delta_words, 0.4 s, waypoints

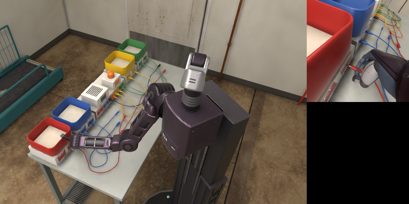R -386 1231 868, -46 89 -3, 41 24 88, 0, tips 14 30 90, 16 47 92, 5 37 54, -8 36 48, -18 35 43. Base. Camera 1262, 3 70 71, 100 -4 0

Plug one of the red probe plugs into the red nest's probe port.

R right 1 near 1 tipaway 0 open 1t503511495i502489494m500500500r500500499l499500500 B500500500
